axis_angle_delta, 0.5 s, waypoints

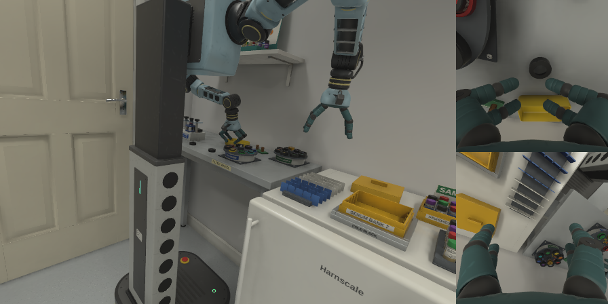R 276 -415 1051, 14 9 -99, -51 86 1, 112, tips 19 -66 131, 19 66 131, -19 66 131, -19 -66 131. L 363 86 883, 26 6 -96, -26 97 0, 33, tips 19 24 109, 19 -24 109, -19 -24 109, -19 24 109. Base. Camera -474 -713 1130, 69 68 -25, 72 -69 11

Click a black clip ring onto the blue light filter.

right position: 0.0 -0.1 -0.1; thumb: 0.0 0.0 0.0; index: 0.0 0.0 0.0; middle: 0.0 0.0 0.0; ring: 0.0 0.0 0.0
left position: 0.0 1.2 -1.8; rotation: -0.01 0.02 -1.00 4.4; gripper: 3.3; thumb: 0.0 0.0 0.0; index: 0.0 0.0 0.0; middle: 0.0 0.0 0.0; ring: 0.0 -0.1 0.0
base: 0.0 0.0 0.0
